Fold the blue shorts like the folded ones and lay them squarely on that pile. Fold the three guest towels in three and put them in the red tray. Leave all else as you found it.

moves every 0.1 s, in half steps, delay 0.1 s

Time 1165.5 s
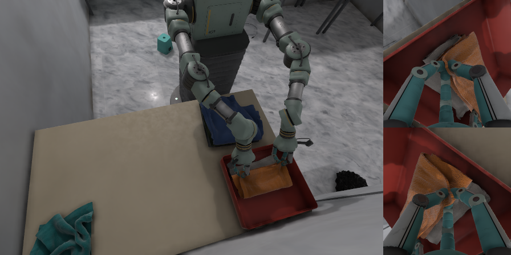C564 R566707295515583446478556580001t500495648i507508648m493506647e510643378 L613706309515583446523444420000t500508647i505494647m495493647e618639408

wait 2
R498496505t500529480i468477470m531480471 Lt500473482i468522470m530521471
Rt500518487i477483480m522485481 Lt500482488i478516480m521516481
Rt500498496i497494493m503496494 Lt500501497i499504494m501505494
Rt500483499i512503498m488505499 Lt500514500i514495499m487496499
Rt500481499i515505499m486507500 Lt500516500i517493500m484494500
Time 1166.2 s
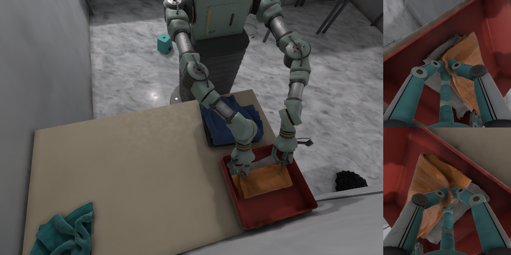C564 R565707295515583446478556580002t500494647i507508647m492506646e509643378 L613706309515583446523444420002t500509646i505494647m494493647e618639408

Rt500482500i517507501m485508501 Lt500516501i518492501m483493501
Rt500492500i508504501m492504501 Lt500507500i509496501m491496501
Rt500499501i502501501m498501501 Lt500501500i502499500m498499500
Lt500498500
Rt500502500
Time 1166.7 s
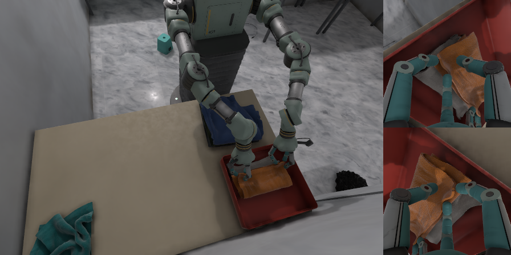C564 R565707295515583446478556580036t500474646i522513646m478513646e509643378 L613706309515583447523444420035t500526646i522488646m478488646e618639408

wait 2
R498496508 L498498508
hold
L498498508499500498500
hold
R497498506
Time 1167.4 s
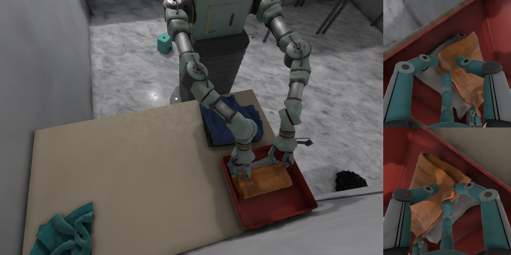C564 R566707295515583446478556580033t500476646i521512647m479512647e509643378 L613706309515583446522444420033t500524646i521488646m479488646e618638408

R498498508 L499496507
hold
L498498508
R499496507498498501500
hold
